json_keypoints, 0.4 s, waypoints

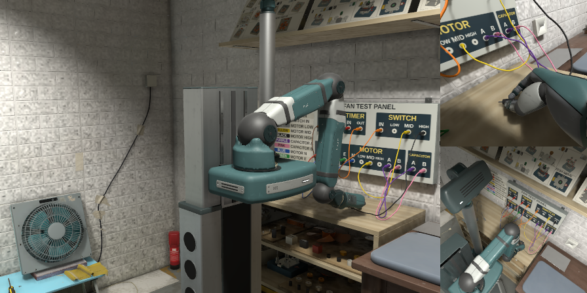R 67 518 20, -51 69 -51, 80 59 0, 0, tips 16 36 124, 16 58 125, 7 44 65. Base. Camera 850 -830 457, -75 65 -14, 66 75 -1
{"arm": {"points": [127.8, 435.1, 81.8, 58.6, 512.0, 20.3, 74.6, 523.9, 20.3], "thumb": [15.6, 36.4, 123.8], "index": [16.1, 57.5, 125.0], "middle": [6.7, 43.8, 64.9]}, "base": [0.0, 0.0, 0.000]}

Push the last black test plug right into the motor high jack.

{"arm": {"points": [131.4, 427.6, 97.9, 63.2, 505.3, 36.3, 79.4, 517.0, 36.3], "thumb": [16.1, 41.3, 122.9], "index": [16.2, 52.6, 124.0], "middle": [6.7, 44.8, 63.3]}, "base": [0.9, 0.0, 0.000]}
